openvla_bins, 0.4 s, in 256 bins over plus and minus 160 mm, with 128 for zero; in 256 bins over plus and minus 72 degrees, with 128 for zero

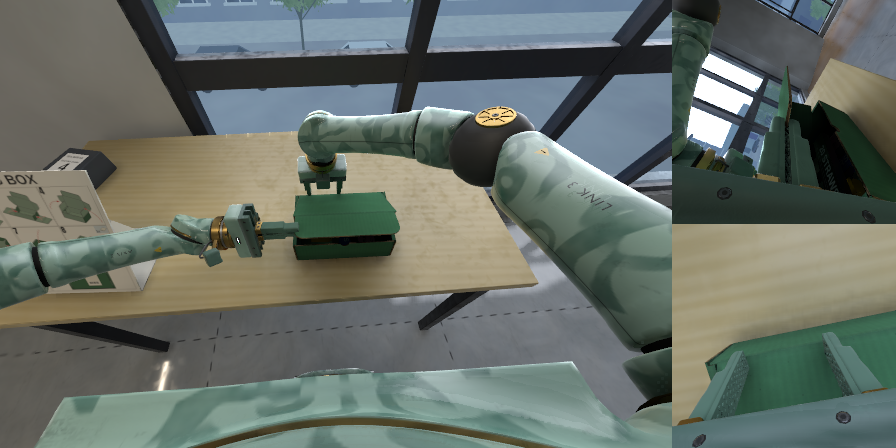R -33 -94 655, -1 38 92, 100 -6 3, 70. L -88 12 492, 100 -5 4, 1 74 67, 2. Base. Camera 1366, 0 -57 -82

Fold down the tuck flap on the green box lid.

129 131 132 128 128 128 163 128 137 147 195 125 130 0 128 128 128
